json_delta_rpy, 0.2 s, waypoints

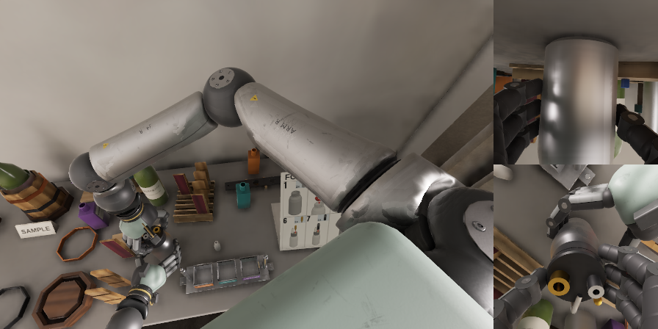R 471 79 164, 0 -1 -100, -37 93 -1, 54, tips 0 -36 145, 23 31 146, 0 36 147, -23 31 146. L 466 79 66, 77 -50 -40, 54 84 0, 67, tips 0 45 145, 23 -39 146, 0 -40 146, -23 -37 146. Base. Head -30 50. Camera 121 -37 783, 55 -32 -77, -50 -87 0

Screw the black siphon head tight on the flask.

{"right": {"position": {"x": -0.2, "y": 0.7, "z": -0.9}, "rotation": {"roll": 0.4, "pitch": -0.1, "yaw": -27.5}, "grip": 0.31, "thumb": {"thumb_x": 0.0, "thumb_y": 4.1, "thumb_z": -0.7}, "index": {"index_x": 0.0, "index_y": -0.3, "index_z": 0.0}, "middle": {"middle_x": 0.0, "middle_y": -5.3, "middle_z": -1.1}, "ring": {"ring_x": 0.0, "ring_y": 0.4, "ring_z": 0.0}}, "left": {"position": {"x": -0.3, "y": 0.3, "z": -0.2}, "rotation": {"roll": 0.0, "pitch": -0.1, "yaw": 0.1}, "grip": 0.41, "thumb": {"thumb_x": 0.0, "thumb_y": -31.1, "thumb_z": -6.7}, "index": {"index_x": 0.0, "index_y": 17.8, "index_z": -2.8}, "middle": {"middle_x": 0.0, "middle_y": 18.8, "middle_z": -2.8}, "ring": {"ring_x": 0.0, "ring_y": 16.5, "ring_z": -3.3}}, "base": {"forward": -0.1, "left": 0.0, "turn_left": 0.0}}
